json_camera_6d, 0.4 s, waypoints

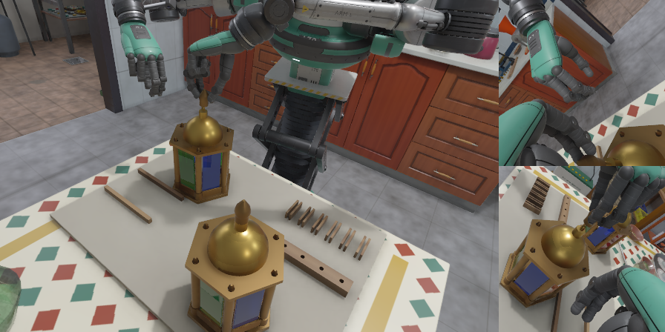R -231 -187 706, -13 82 56, 59 52 -62, 30, tips 15 24 124, 24 69 125, 7 69 125, -10 41 65, -21 39 59. L -92 -151 615, -27 85 44, 88 41 -24, 14, tips 15 -31 125, 24 -60 126, 7 -60 126, -10 -43 57, -21 -42 52. Base. Camera 515, 10 -80 -60
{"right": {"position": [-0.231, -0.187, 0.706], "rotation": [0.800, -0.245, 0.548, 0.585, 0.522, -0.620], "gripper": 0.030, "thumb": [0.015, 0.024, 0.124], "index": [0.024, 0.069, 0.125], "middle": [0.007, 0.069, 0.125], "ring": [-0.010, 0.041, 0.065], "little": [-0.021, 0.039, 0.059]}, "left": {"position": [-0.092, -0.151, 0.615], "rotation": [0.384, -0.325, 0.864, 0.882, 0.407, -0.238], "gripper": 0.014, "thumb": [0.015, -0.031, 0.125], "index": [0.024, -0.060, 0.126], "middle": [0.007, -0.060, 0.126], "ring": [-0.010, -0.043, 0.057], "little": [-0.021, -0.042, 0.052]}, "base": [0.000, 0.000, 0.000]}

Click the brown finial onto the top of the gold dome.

{"right": {"position": [-0.231, -0.187, 0.706], "rotation": [0.800, -0.245, 0.548, 0.585, 0.522, -0.620], "gripper": 0.030, "thumb": [0.015, 0.024, 0.124], "index": [0.024, 0.069, 0.125], "middle": [0.007, 0.069, 0.125], "ring": [-0.010, 0.040, 0.065], "little": [-0.021, 0.039, 0.059]}, "left": {"position": [-0.092, -0.151, 0.614], "rotation": [0.383, -0.326, 0.864, 0.882, 0.407, -0.238], "gripper": 0.000, "thumb": [0.017, -0.040, 0.123], "index": [0.022, -0.054, 0.124], "middle": [0.007, -0.056, 0.124], "ring": [-0.010, -0.043, 0.057], "little": [-0.021, -0.041, 0.053]}, "base": [0.000, 0.000, 0.000]}
